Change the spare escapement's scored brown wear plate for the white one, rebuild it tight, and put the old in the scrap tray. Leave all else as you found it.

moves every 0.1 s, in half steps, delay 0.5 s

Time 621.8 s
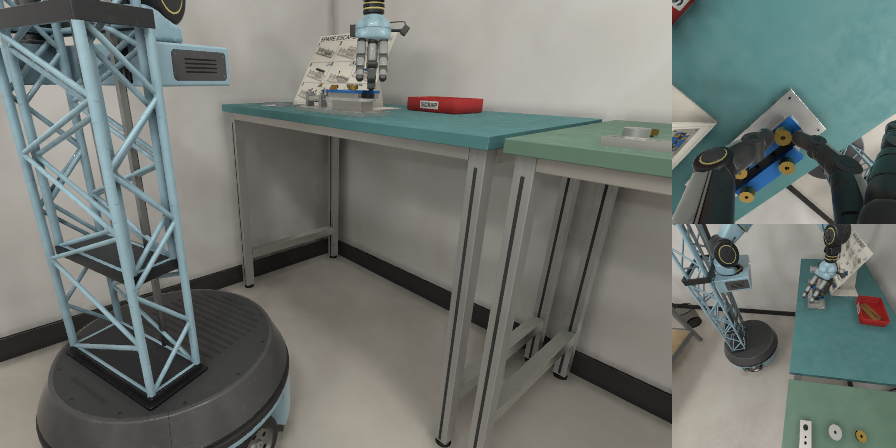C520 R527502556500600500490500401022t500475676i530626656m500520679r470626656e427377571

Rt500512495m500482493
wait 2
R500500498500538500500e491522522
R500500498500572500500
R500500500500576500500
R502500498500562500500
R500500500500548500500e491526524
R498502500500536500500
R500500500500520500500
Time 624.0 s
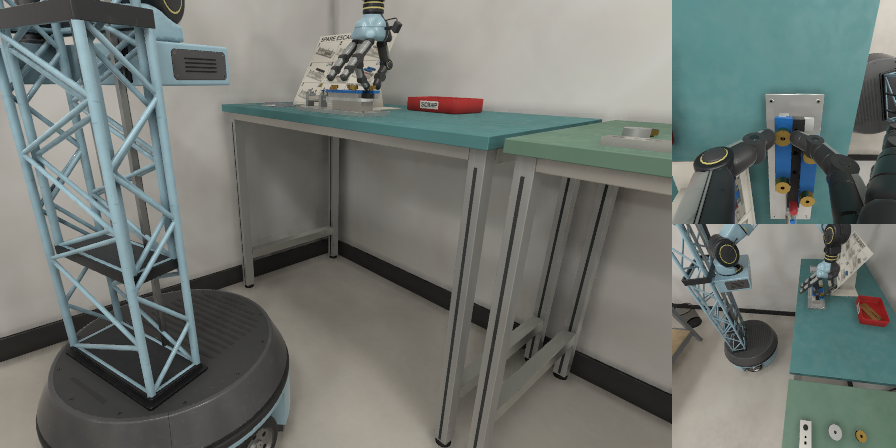C520 R527502556501600500415501447018t500477675i530626655m500518679r470626656e422390583

Rt500507498m500488496
Rt500503499m500494498
Rt500499500m500501500
hold
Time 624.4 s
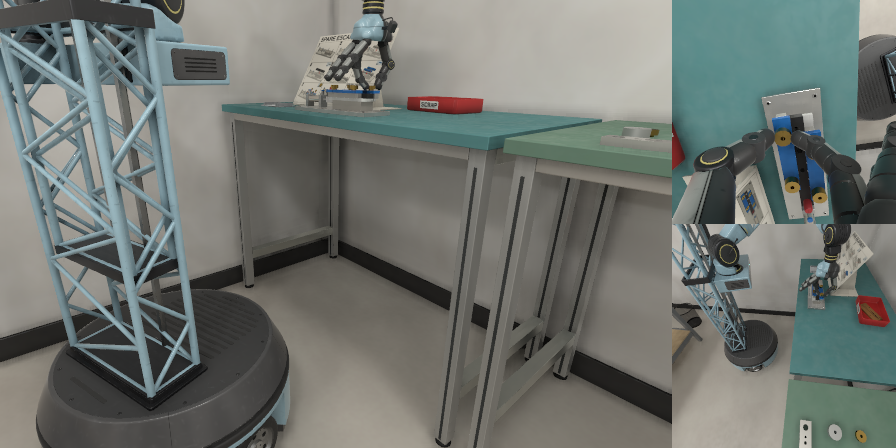C520 R527502556501600500411501455021t500475677i530626655m500519678r470626656e422392584

R500500500t500499500m500501500
R500498500500494500500t500498500m500501500
R500496500500480500500m500501500
R500494498500458500500t500495500m500505500
R500494498500432500500t500497499i500499501r500499501
R500494500500414502500t500499499e509458466
R500498502500406500500
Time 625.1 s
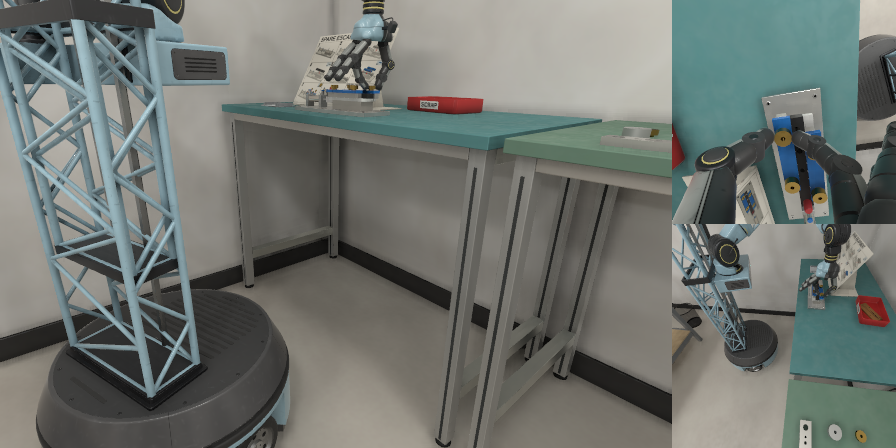C520 R527502556501600500411501454023t500474678i530626655m500521679r470626656e422391583

R500502502500406500500t500501499i500499501
R500502500500422500500t500501499m500500499e513466470
R500504500500456500500
R498506502
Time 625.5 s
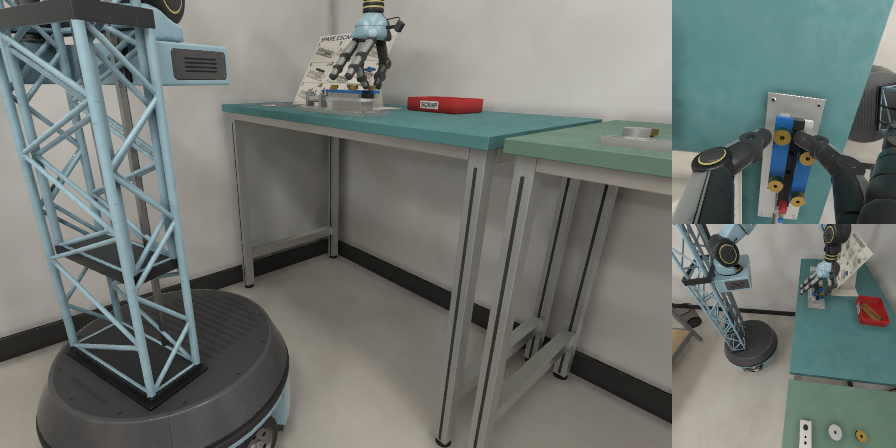C520 R527501556500600500440500420031t500471677i530626656m500525679r470625656e424384578

hold
hold
hold
Rt500505500i500501499m500493500r500501499
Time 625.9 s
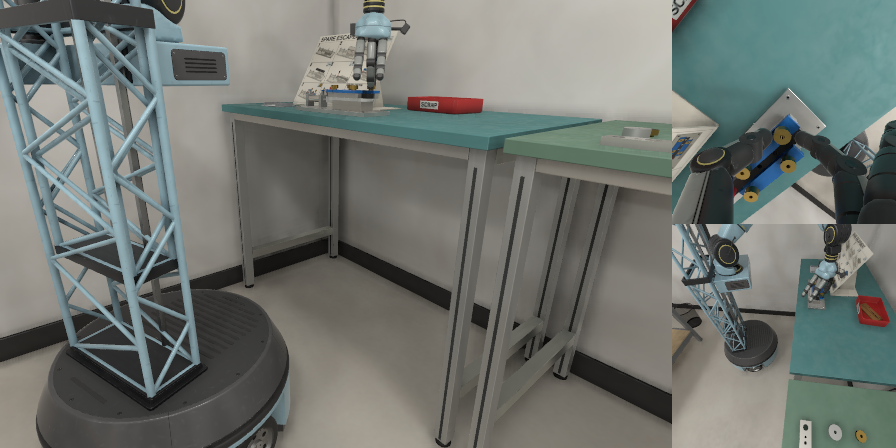C520 R527501556500600500488500401030t500472676i530625657m500525678r470625657e426378572

Rm500491500
Ri500501499
Rm500496500
Rt500504500m500494500
Rt500505499m500492499
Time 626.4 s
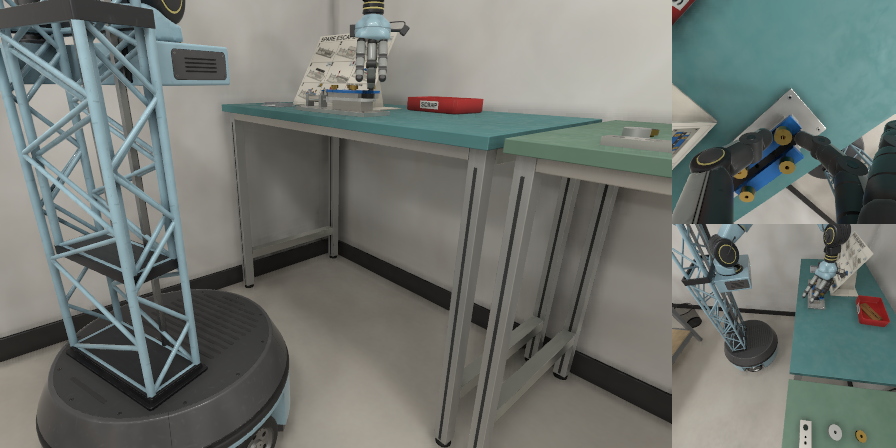C520 R527502556500600500490500401029t500472676i530625657m500525678r470625657e426378572

Rt500506498m500490498
Rt500507498m500489497
Rt500508497m500488496
Rt500508496m500487494
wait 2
R500500500500536500500
R500500500500572500500
R500500500500576500500
R500500500500562500500t500502501m500498500e489534530
R502500498500548500500t500503501m500495499
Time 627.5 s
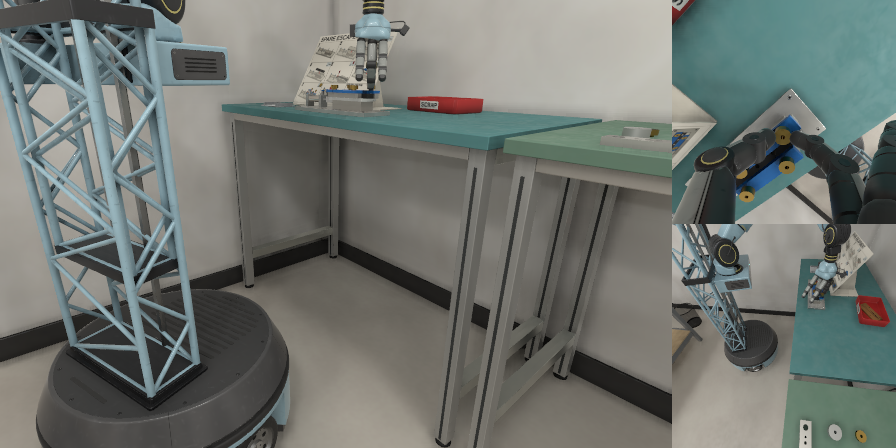C520 R527502556500600500489500401018t500477676i530625657m500518679r470626656e426378572

R502502498500536500500t500504501m500494499
R500502498500520500500t500506501m500491498
Rt500507499m500489497
Rt500509497m500488496
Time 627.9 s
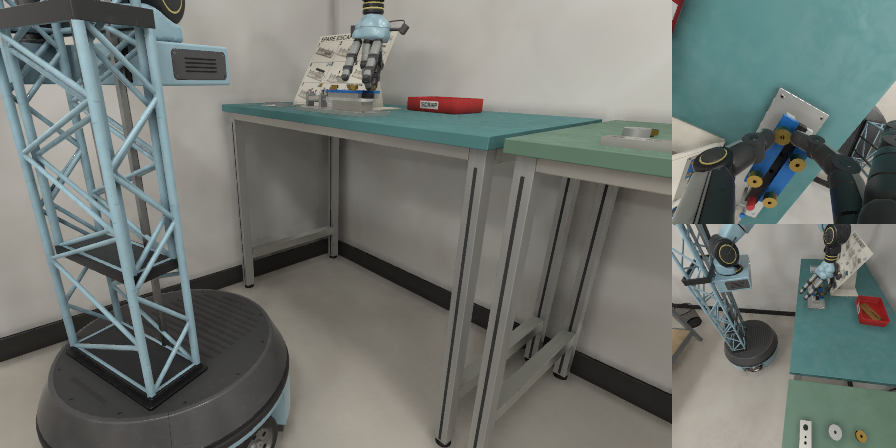C520 R527502556500600500454500411019t500476675i530625657m500519678r470626656e424382576

hold
R500502500500502500500
R500500498500518500500t500502497m500497498
R500500498500536500500t500502496m500496498
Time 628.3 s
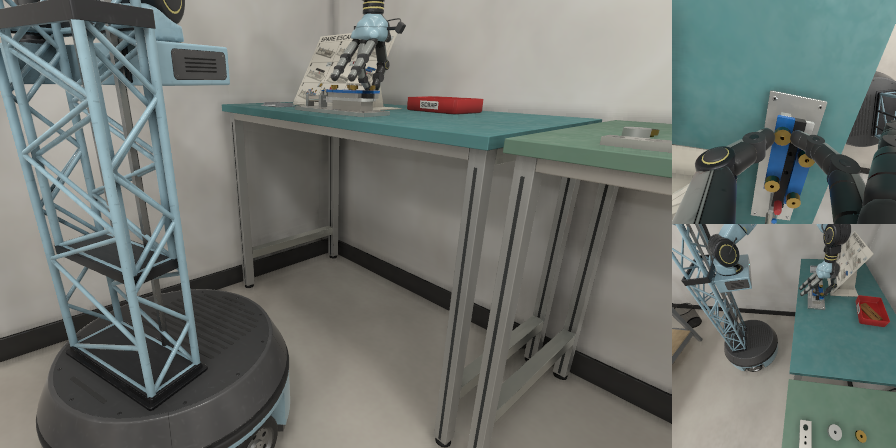C520 R527502556500600500431501427020t500476677i530625657m500518679r470626656e423386580

R500502500500546500500t500503495m500495497
R500500500500544500500t500505495m500493496e493528520
R498500500500528500500t500506497m500492496
R500500500t500508499m500491497
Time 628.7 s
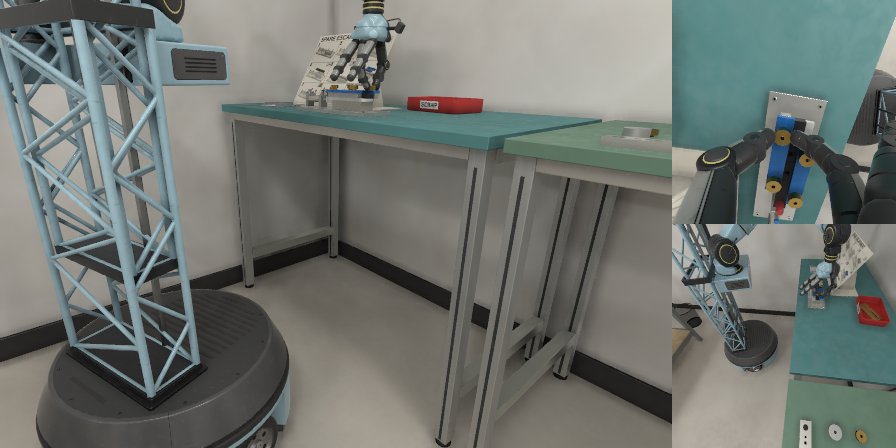C520 R527502556501600500427501431019t500476677i530625657m500518679r470626656e423387580

hold
hold
Rt500501501m500498500
Rt500499500i500501500m500499500
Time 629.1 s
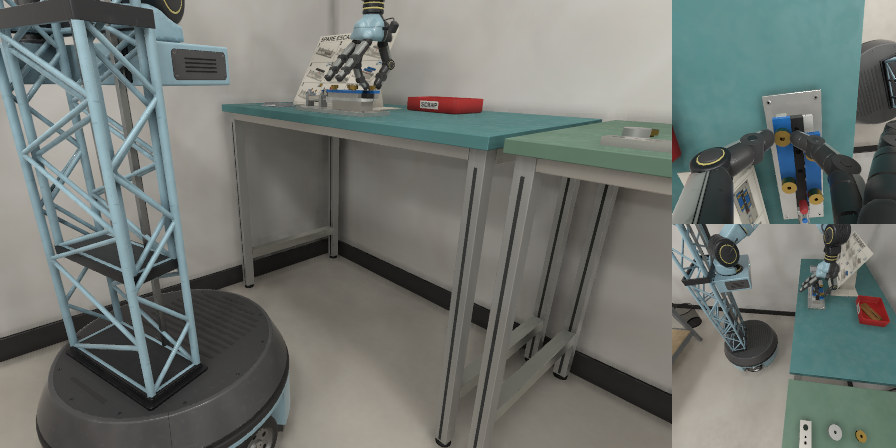C520 R527502556501600500411501455019t500476673i530625657m500518677r470626656e422392584

Rm500500499
Rm500500499
Rt500499499m500501499
Ri500500501m500501500
Rt500498499i500499501m500502500
Ri500500501
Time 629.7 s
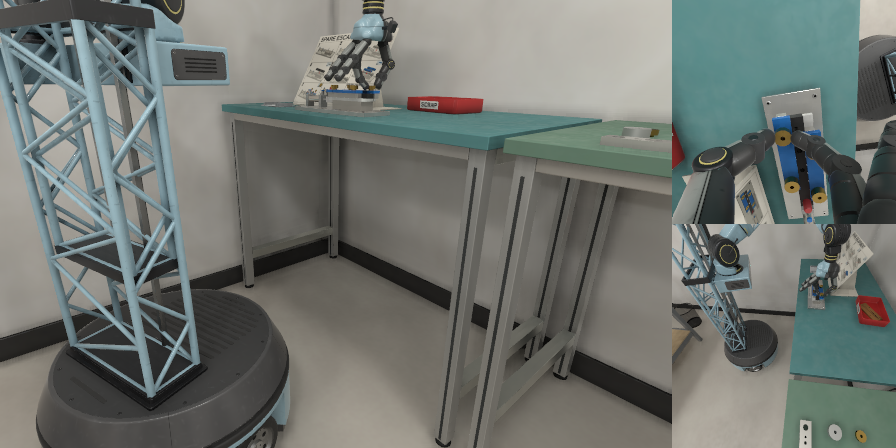C520 R527502556501600500411501455020t500476675i530625657m500519678r470626656e422392584

Rt500498500
Rm500501500
Rt500498501i500501499m500504500r500499501
hold
Rt500499501
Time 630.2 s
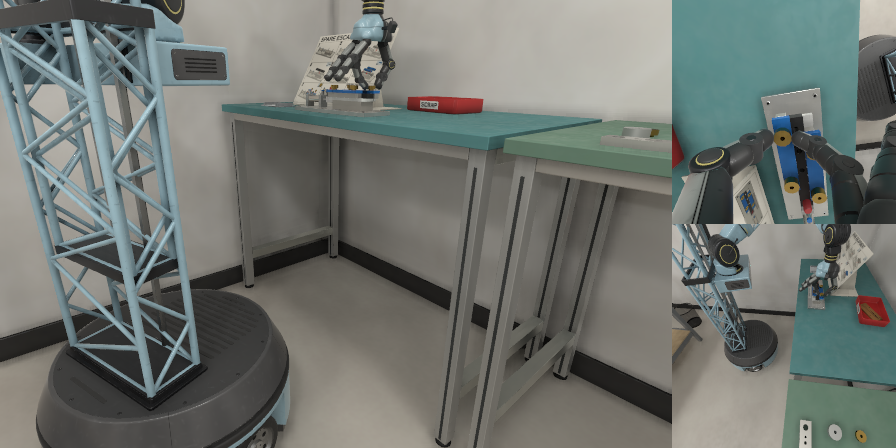C520 R527502556501600500411501455024t500474674i530625657m500521678r470626656e422392584

R500498500t500500501
R500494500
R500488500
R500484500
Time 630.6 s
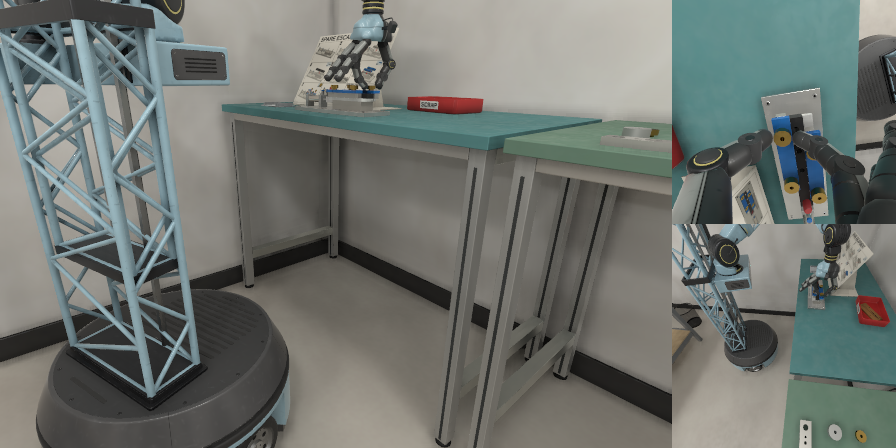C520 R527502556501600500411501455028t500472674i530625657m500523678r470626656e422392584

R500478500
R500474500
R500482500
hold
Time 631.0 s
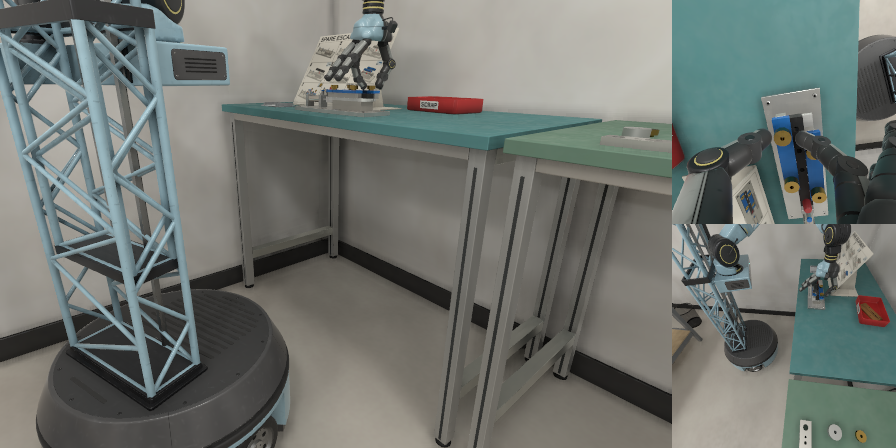C520 R527501556501600500411501455031t500472675i530625657m500525678r470625657e421391583

R500500500
hold
R500498500t500498500m500503500
R500488500t500494500m500506500
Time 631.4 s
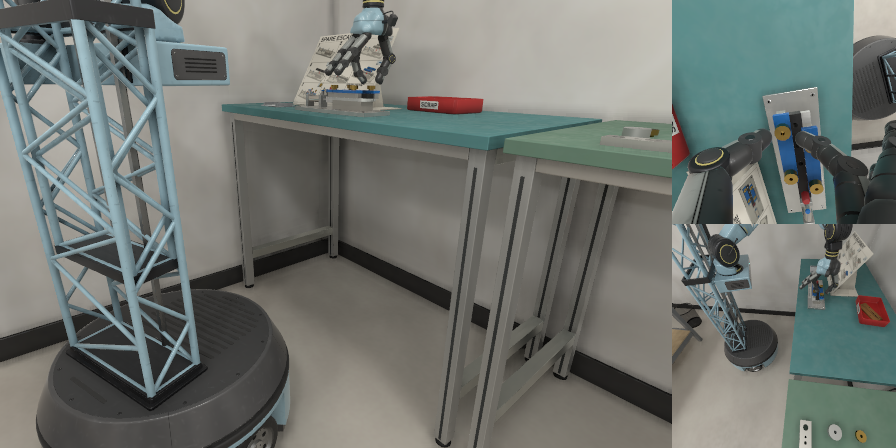C520 R527497556501600500411501455031t500472675i530625657m500525678r470625657e420389582

R500474500500498500500t500491500m500509500
R494454496500484500500t500489500m500511500
R490442492500464500500t500488500m500512500
R485438485500436500500t500487500m500512500e480438455
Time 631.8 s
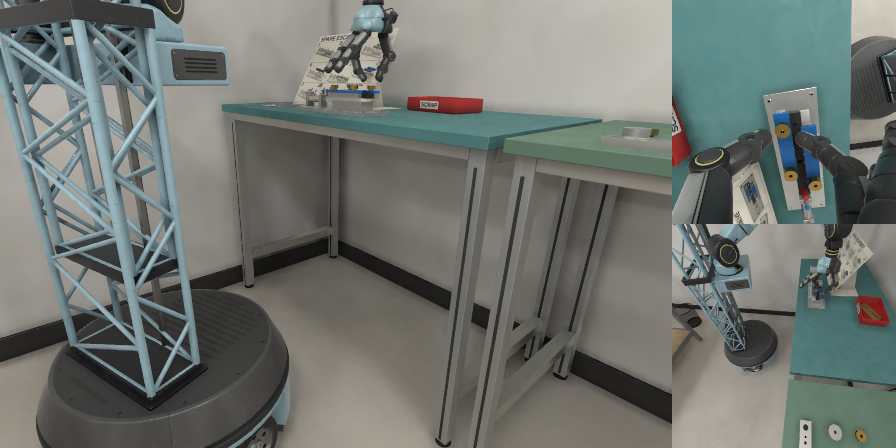C520 R527496556501600500411501455031t500472675i530625657m500526678r470625657e420389582

R479442481500414502500t500487500m500512500e478428443
R473450479498404502500t500487500m500512500
R469454475498402500500t500488500m500511500
R465456471500402500500m500508500
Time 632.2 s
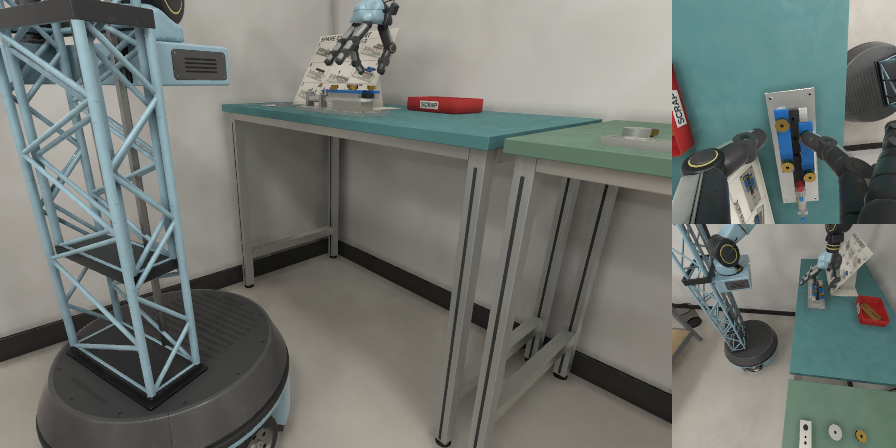C520 R526488556501600500417501444053t500461676i530625657m500537678r470625657e418383578

R463458471500404500500
R469466473498418500500
R477476481498438500500e486458439
R486486489498464502500
